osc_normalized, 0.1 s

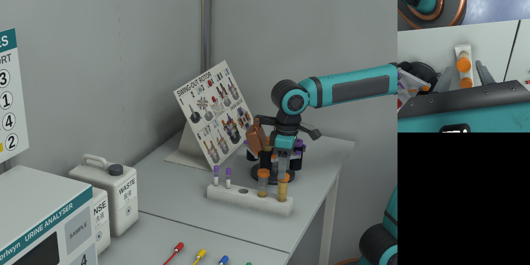R 325 280 977, 0 0 -100, -26 97 0, 55. Camera -252 1646 1730, 49 -77 -40, -84 -54 1

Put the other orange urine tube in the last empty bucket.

[0.000, 0.000, -0.021, -0.001, 0.004, 0.000, 0.10]
